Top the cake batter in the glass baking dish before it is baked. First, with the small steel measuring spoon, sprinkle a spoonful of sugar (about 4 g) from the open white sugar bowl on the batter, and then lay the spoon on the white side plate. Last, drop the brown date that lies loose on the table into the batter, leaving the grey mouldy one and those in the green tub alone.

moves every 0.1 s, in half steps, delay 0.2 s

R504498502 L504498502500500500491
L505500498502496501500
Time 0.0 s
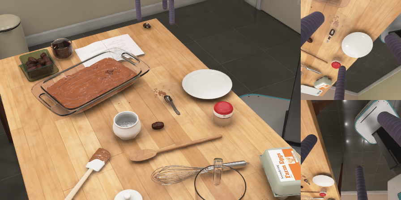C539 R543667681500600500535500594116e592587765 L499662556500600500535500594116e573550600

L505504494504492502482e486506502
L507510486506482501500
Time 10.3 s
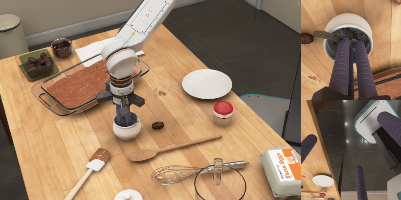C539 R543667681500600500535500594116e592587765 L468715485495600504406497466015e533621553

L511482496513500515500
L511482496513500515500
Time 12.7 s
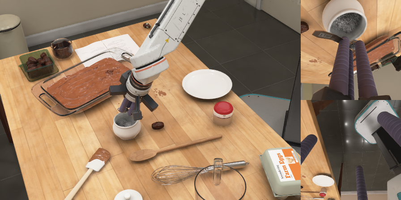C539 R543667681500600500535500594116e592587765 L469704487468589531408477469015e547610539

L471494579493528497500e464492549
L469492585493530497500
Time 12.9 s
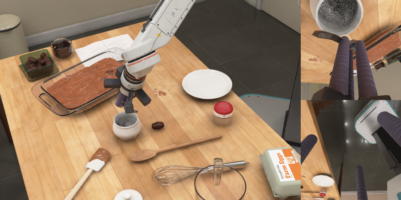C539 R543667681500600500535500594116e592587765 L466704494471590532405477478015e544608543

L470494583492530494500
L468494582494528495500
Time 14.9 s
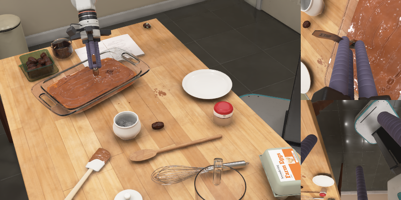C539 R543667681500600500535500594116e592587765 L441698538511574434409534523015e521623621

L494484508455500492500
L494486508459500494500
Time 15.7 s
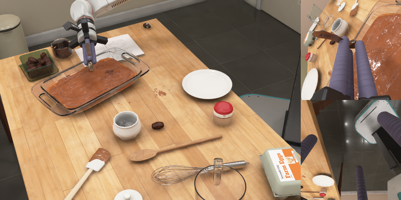C539 R543667681500600500535500594116e592587765 L437694541516529406412548500015e521648622

hold
hold
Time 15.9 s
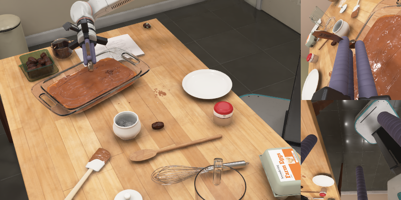C539 R543667681500600500535500594116e592587765 L437694541516527405413549499015e521650621

hold
hold
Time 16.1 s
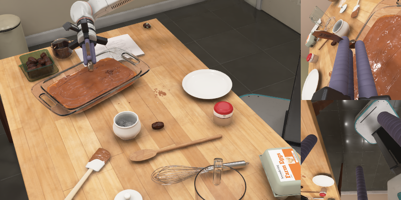C539 R543667681500600500535500594116e592587765 L437694541516528405413549500015e521650621

L507498499
hold
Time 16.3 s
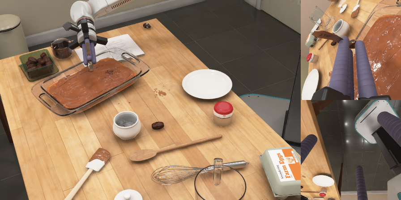C539 R543667681500600500535500594116e592587765 L437694541516528405413549500015e521650621

L506496501
hold
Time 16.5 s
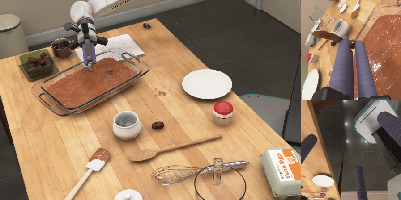C539 R543667681500600500535500594116e592587765 L437694540516528405413549500015e521650621

hold
hold
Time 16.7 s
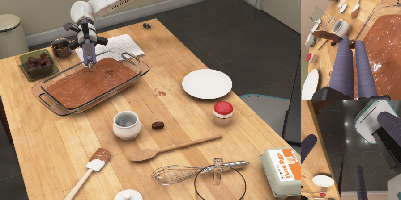C539 R543667681500600500535500594116e592587765 L437694540516528405413549500015e521650621

hold
hold
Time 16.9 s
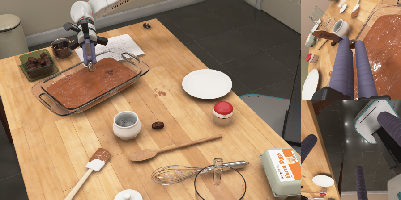C539 R543667681500600500535500594116e592587765 L437694540516528405413549500015e521650621

hold
L515498501505500498500
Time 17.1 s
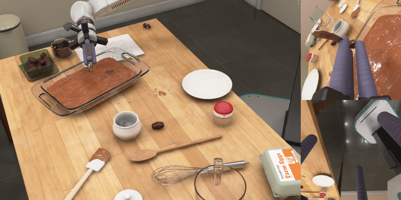C539 R543667681500600500535500594116e592587765 L437694540516528405413549500015e521650621

L529498500511502496500
L543498503519502493500
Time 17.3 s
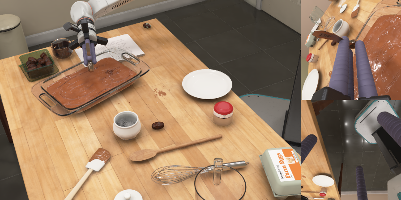C539 R543667681500600500535500594116e592587765 L438694540516528405413549500015e521650621

L552498502522502491500e511462552
L557500501527500490500e512454541
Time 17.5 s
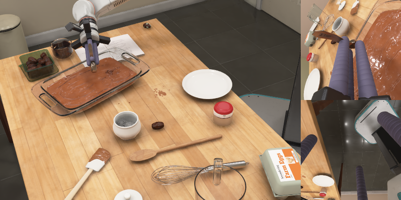C539 R543667680500600500535500594116e592587765 L441695540516533407414551503015e522647626

Re498502499 L567502498532500489500e511440534
L575502500536502484500
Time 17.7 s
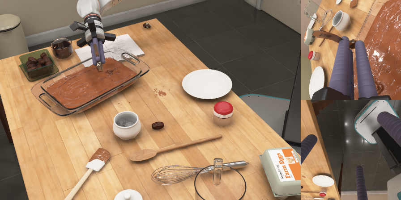C539 R543667681500600500535500594116e592587765 L447695540516540410416553509015e523642633

L586502501542502482500
L594502502544502481500
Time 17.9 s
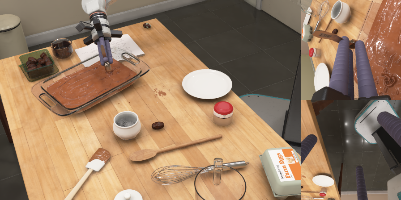C539 R543667681500600500535500594116e592587765 L454696540518551416419556516015e525635638

L600502503549504481500
L602504504551504482500
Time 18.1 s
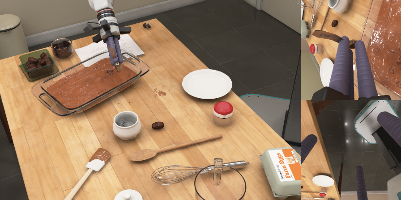C539 R543667681500600500535500594116e592587765 L463696540521562424423558526015e527625640

L605506503551506482500
L605510503550508484500e515408436
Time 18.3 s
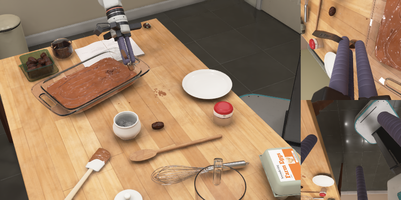C539 R543667681500600500535500594116e592587765 L474697540524573436428557539015e528613639

L607510504551508486500e518412424
L608508505550508488500e522416411
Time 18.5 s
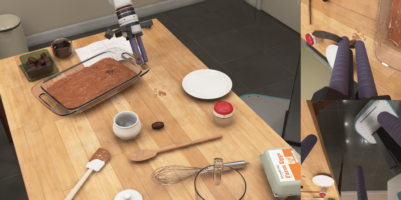C539 R543667681500600500535500594116e592587765 L485698541527582450432553551015e531601634

L608508505550508488500e524426398
L607510504552510489500e523440389
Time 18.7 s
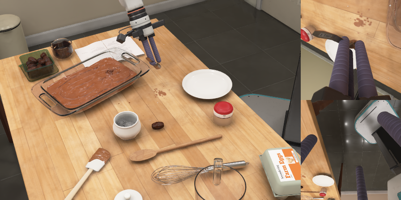C539 R543667681500600500535500594116e592587765 L497699541530589465437545563015e533591626

L602516504552510489500
L597522506551510491500
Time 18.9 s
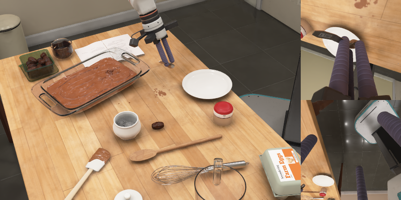C539 R543667681500600500535500594116e592587765 L508701542533593482441535573015e536582616

L590530507550510493500
L581536507551510495500
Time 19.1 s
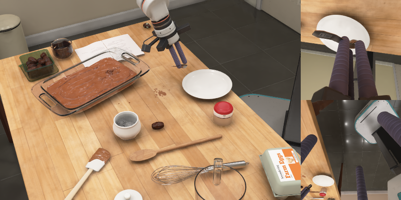C539 R543667681500600500535500594116e592587765 L519703542536593499445522581015e539576603

L574542506550508497500
L565544507549508499500
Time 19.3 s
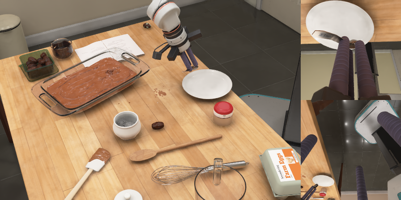C539 R543667681500600500535500594116e592587765 L528707543538591515449507586015e542574589

L553542505545508499500
L539540505538506500500
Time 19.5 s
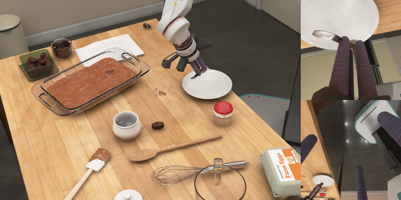C539 R543667681500600500535500594116e592587765 L536712543539586531451491587015e544576575

L526532506527504499500
L514522504515504501500
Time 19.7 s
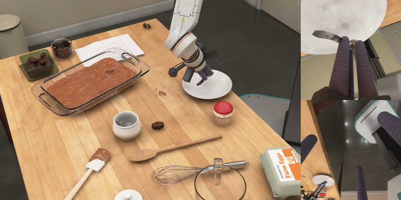C539 R543667680500600500535500594116e592587765 L541717544541580544454476586015e546581562

L505514503508502502500
L504508502
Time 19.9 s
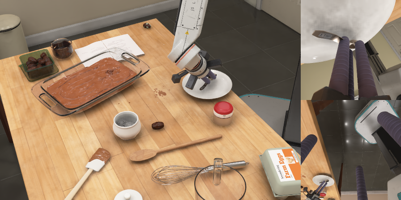C539 R543667680500600500535500594116e592587765 L543720544542576551455469584015e547587554

L502502501500500500500
hold
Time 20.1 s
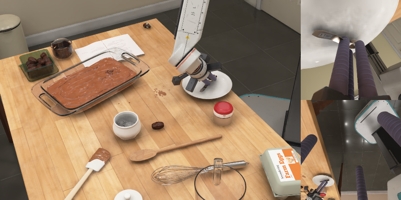C539 R543667681500600500535500594116e592587765 L543722544541574552456466583015e547589552

hold
hold
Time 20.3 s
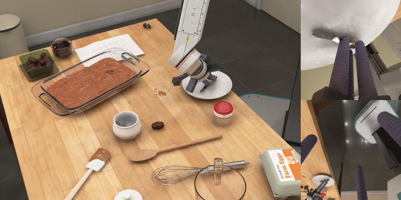C539 R543667681500600500535500594116e592587765 L543722544542574552456466583015e547590551

hold
hold
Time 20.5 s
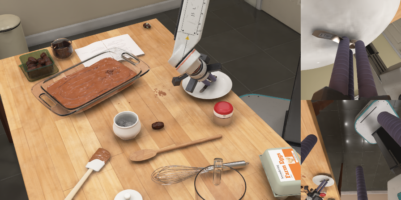C539 R543667681500600500535500594116e592587765 L543722544542574552456467583015e547590551

L501498503
hold
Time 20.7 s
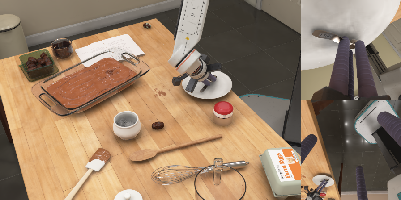C539 R543667681500600500535500594116e592587765 L543722544542575552456467583015e547590551

hold
L504496502500500500510
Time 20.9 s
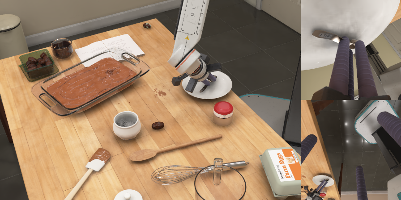C539 R543667681500600500535500594116e592587765 L543722545542575552456467583015e547590551

L504494502500500500517
L505492504
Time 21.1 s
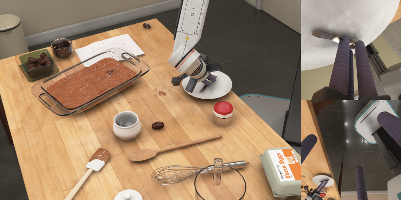C539 R543667681500600500535500594116e592587765 L543722545542574552456467583015e547590551

L506488505
L504482502
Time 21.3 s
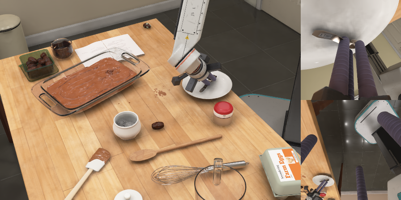C539 R543667681500600500535500594116e592587765 L543722545542574552456467583020e547590552

L499476497500500500514
L492468489498502504500
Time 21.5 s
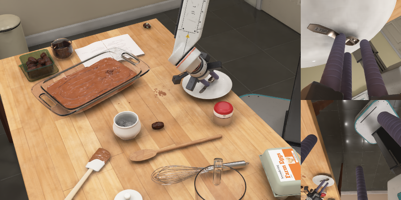C539 R543667681500600500535500594116e592587765 L544721545542574552456467583032e547589552

L482460478495504506510
L467454462490506511500e506476520
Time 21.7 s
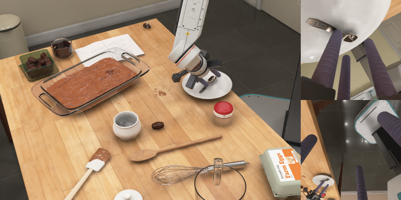C539 R543667681500600500535500594116e592587765 L543718544542575552456467583046e548587553

L453454449488506516500e507476519
L442464435483508521500
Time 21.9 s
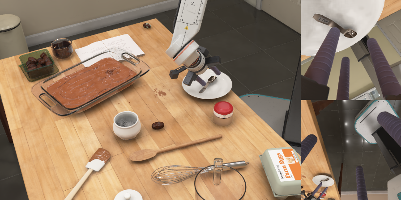C539 R543667681500600500535500594116e592587765 L540713541540577549458467585056e549584554

L432474424482512525500
L430484418479514526500
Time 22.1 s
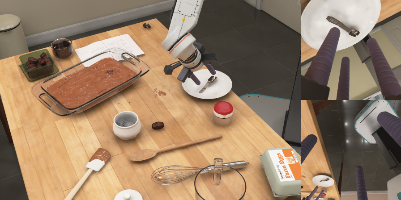C539 R543667681500600500535500594116e592587765 L534709535536582544463469588056e550581557

L427492417477512525500
L427500417477512525500
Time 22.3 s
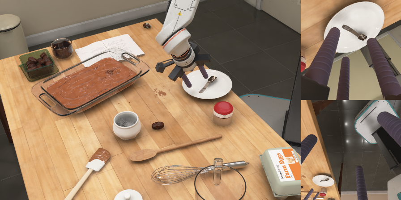C539 R543667681500600500535500594116e592587765 L526706526530588536470473591056e551580557

L427504417476514526500
L427510417475514526500
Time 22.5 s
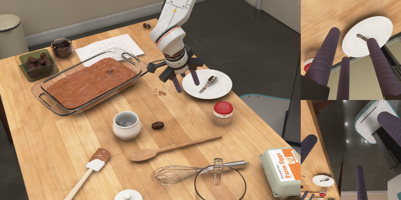C539 R543667681500600500535500594116e592587765 L520706519525592530475476594056e551580556

L429514420475512524500
L436518430477512520500
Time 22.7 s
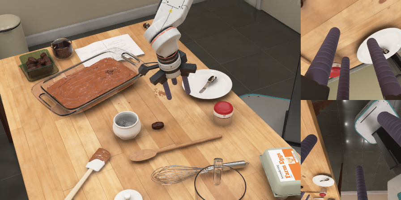C539 R543667681500600500535500594116e592587765 L509707507515597518484484597056e551582554

L449518440481510517500
L462514458485506513500
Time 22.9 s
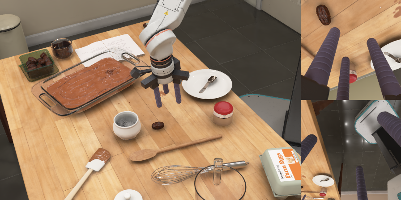C539 R543667681500600500535500594116e592587765 L502709499508599510489491599056e549586553

L477510474491504509500
L492504489
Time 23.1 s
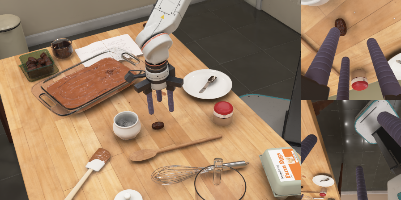C539 R543667681500600500535500594116e592587765 L496711493503600503493497600056e548589551

L501500498
L504498502497500501500
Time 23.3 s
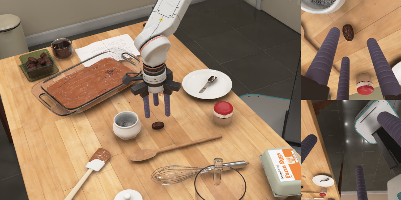C539 R543667681500600500535500594116e592587765 L494712490501600501494499600056e548591550

hold
hold
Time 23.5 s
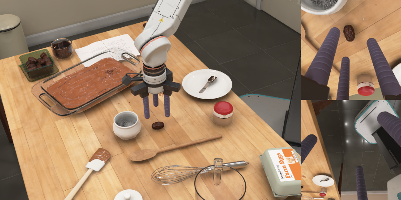C539 R543667681500600500535500594116e592587765 L494712490500600501494499600056e548591550

L502508501
L502520501500498500497
